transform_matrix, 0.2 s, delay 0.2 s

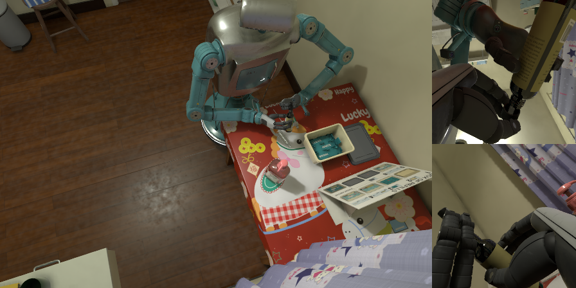R 408 71 853, 28 95 13, 86 -30 42, 30, tips 15 23 124, 21 68 126, 4 68 124. L 374 79 919, 50 -35 79, 36 92 18, 16, tips 16 -31 124, 21 -64 126, 4 -60 125. Base. Camera 834 -537 2061, -34 17 -93, 39 92 3
right matrix: -0.437 0.856 0.277 0.408 0.007 -0.305 0.952 0.071 0.899 0.418 0.127 0.853; gripper: 0.030; thumb: 0.015 0.023 0.124; index: 0.021 0.068 0.126; middle: 0.004 0.068 0.124
left matrix: 0.788 0.357 0.501 0.374 -0.193 0.917 -0.349 0.079 -0.584 0.178 0.792 0.919; gripper: 0.016; thumb: 0.016 -0.031 0.124; index: 0.021 -0.064 0.126; middle: 0.004 -0.060 0.125
base: 0.000 0.000 0.000

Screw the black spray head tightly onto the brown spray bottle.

right matrix: -0.437 0.856 0.277 0.408 0.006 -0.305 0.952 0.071 0.899 0.418 0.128 0.854; gripper: 0.015; thumb: 0.019 0.044 0.118; index: 0.020 0.054 0.122; middle: 0.004 0.063 0.122
left matrix: 0.788 0.357 0.502 0.374 -0.192 0.917 -0.350 0.079 -0.585 0.179 0.791 0.918; gripper: 0.001; thumb: 0.018 -0.048 0.119; index: 0.020 -0.054 0.123; middle: 0.004 -0.054 0.123
